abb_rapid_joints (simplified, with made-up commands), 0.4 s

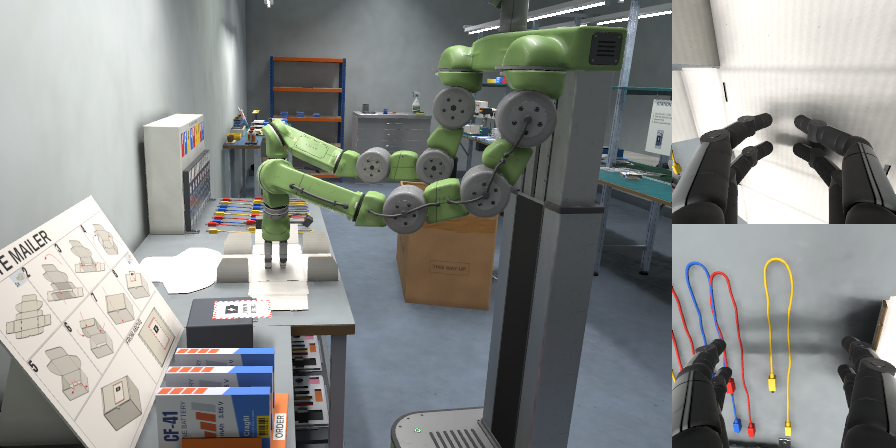R joints 23 14 61 36 122 140 14, 550 -415 59, 0 -7 -100, 5 100 -7, 126, tips 18 -73 147, 18 73 147, -18 73 146, -18 -73 147. L joints -22 23 37 47 158 122 71, 572 -91 21, -1 -37 -93, 5 93 -37, 23, tips 18 18 144, 18 -21 146, -18 -21 146, -18 19 145. Torso joints 623. Base. Camera 639 1259 478, -16 -95 -26, -99 16 3
T_ROB_R: MoveAbsJ [23.0,13.9,60.9,35.8,121.8,140.1,14.2], v10, fine, tool0;
T_ROB_R: g_MoveTo 126.1;
T_ROB_R: Set_thumb [18.4,-72.9,146.7];
T_ROB_R: Set_index [18.4,72.6,146.6];
T_ROB_R: Set_middle [-18.4,73.2,146.4];
T_ROB_R: Set_ring [-18.4,-72.7,146.8];
T_ROB_L: MoveAbsJ [-21.6,22.8,37.1,47.1,158.5,122.1,71.1], v10, fine, tool0;
T_ROB_L: g_MoveTo 23.3;
T_ROB_L: Set_thumb [18.3,18.3,143.5];
T_ROB_L: Set_index [18.4,-20.9,146.3];
T_ROB_L: Set_middle [-18.4,-20.5,146.1];
T_ROB_L: Set_ring [-18.4,18.8,144.7];
Set_torso [623.2];
Set_base [0.0,0.0,0.0];

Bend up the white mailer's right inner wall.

T_ROB_R: MoveAbsJ [16.3,8.8,65.0,38.5,118.4,144.4,17.4], v150, fine, tool0;
T_ROB_R: Set_thumb [18.4,-73.8,146.7];
T_ROB_R: Set_index [18.4,72.3,146.7];
T_ROB_R: Set_middle [-18.4,73.3,146.3];
T_ROB_R: Set_ring [-18.4,-73.6,146.7];
T_ROB_L: MoveAbsJ [-21.8,21.9,35.9,47.7,160.3,120.1,72.4], v30, fine, tool0;
T_ROB_L: g_MoveTo 21.1;
T_ROB_L: Set_thumb [18.3,19.9,145.7];
T_ROB_L: Set_index [18.4,-17.8,145.8];
T_ROB_L: Set_middle [-18.4,-18.1,145.6];
T_ROB_L: Set_ring [-18.4,18.2,145.5];
Set_torso [622.3];
Set_base [0.0,-0.1,0.0];
